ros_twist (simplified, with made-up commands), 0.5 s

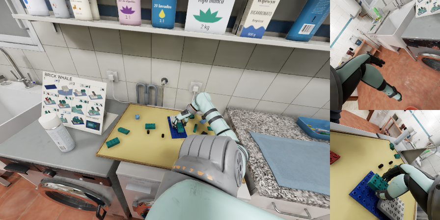R 165 -600 916, 0 0 -100, 85 52 0, 27, tips 13 18 104, 20 58 105, 6 58 105. L 540 148 1095, 0 0 -100, -100 0 0, 81, tips 13 10 103, 18 -89 104, 3 -90 105. Base. Head -66 36. Camera 69 -81 1431, 28 -74 -61, -91 -41 7

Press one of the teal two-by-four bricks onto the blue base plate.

right_twist: {linear: {x: 0.004, y: -0.001, z: -0.013}, angular: {x: 0.03, y: 0.03, z: -0.02}}
right_gripper: {position: 0.012}
right_thumb: {thumb_x: 0.000, thumb_y: 0.000, thumb_z: 0.000}
right_index: {index_x: 0.000, index_y: 0.000, index_z: 0.000}
right_middle: {middle_x: 0.000, middle_y: 0.000, middle_z: 0.000}
left_twist: {linear: {x: 0.001, y: 0.000, z: 0.000}, angular: {x: 0.00, y: 0.00, z: 0.00}}
left_gripper: {position: 0.081}
left_thumb: {thumb_x: 0.000, thumb_y: 0.000, thumb_z: 0.000}
left_index: {index_x: 0.000, index_y: 0.000, index_z: 0.000}
left_middle: {middle_x: 0.000, middle_y: 0.000, middle_z: 0.000}
cmd_vel: {linear: {x: 0.000, y: 0.000}, angular: {z: 0.000}}
head: {pan: 0.00, tilt: 0.00}
